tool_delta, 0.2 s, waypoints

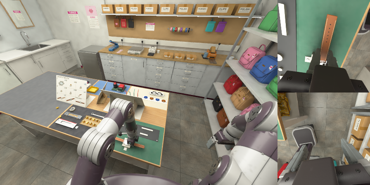R 458 624 263, 0 100 0, 100 0 -7, 94. L -48 840 378, 0 100 0, -28 0 -96, 21. Base. Camera 877, 0 64 77, 100 0 0

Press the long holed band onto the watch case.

R500500500500500500500 L500500500500500500479 B500500500
